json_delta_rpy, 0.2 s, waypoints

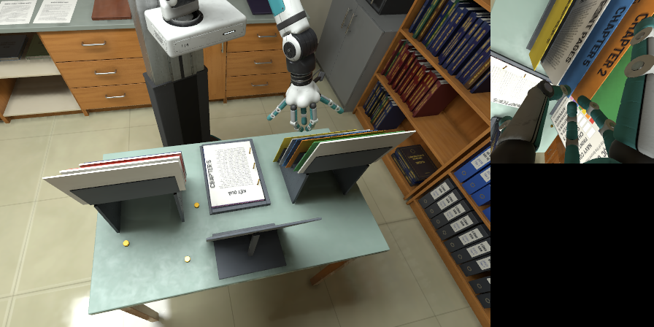R 634 124 358, 32 10 -94, 73 -66 18, 19, tips 0 -17 146, 113 -36 129, 10 14 147, -11 14 147, -111 -36 131. Base. Camera 990 -401 978, -43 37 -82, 56 83 8

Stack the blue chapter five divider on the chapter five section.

{"arm": {"position": {"x": 27.9, "y": 26.2, "z": 19.0}, "rotation": {"roll": -6.0, "pitch": -3.7, "yaw": 6.2}, "thumb": {"thumb_x": 0.0, "thumb_y": 0.3, "thumb_z": -0.2}, "index": {"index_x": 0.1, "index_y": 0.0, "index_z": -0.1}, "middle": {"middle_x": 0.4, "middle_y": 0.0, "middle_z": -0.6}, "ring": {"ring_x": 0.1, "ring_y": -0.3, "ring_z": -0.2}, "little": {"little_x": -2.0, "little_y": -0.7, "little_z": -2.1}}, "base": {"forward": 0.1, "left": -0.1, "turn_left": 0.0}}
